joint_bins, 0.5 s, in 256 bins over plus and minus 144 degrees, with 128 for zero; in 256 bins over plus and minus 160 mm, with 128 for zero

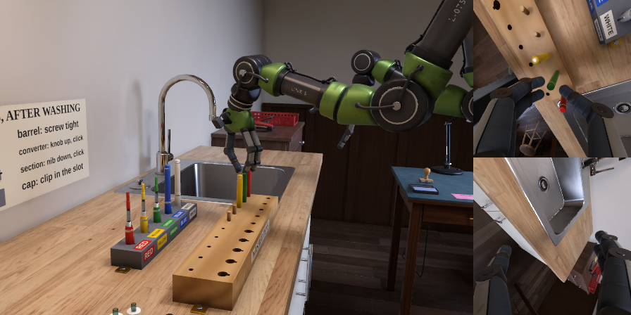R joints 20 -22 137 0 -109 2, 392 -339 201, 67 -27 -70, 64 -27 72, 126, tips 0 -75 146, 12 74 147, -12 74 147. L joints -17 17 89 7 -78 167, 567 68 140, -17 10 -98, 85 -50 -20, 22, tips 0 20 146, 12 -20 146, -12 -19 146. Torso joints 830. Base. Camera 306 1034 365, 27 -94 -20, -96 -28 2

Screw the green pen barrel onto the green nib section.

128 128 128 128 128 128 255 128 128 128 128 128 128 128 128 128 128 128 127 128 130 128 46 128 128 128 128 128 128 128 128 128 128 128 128 128
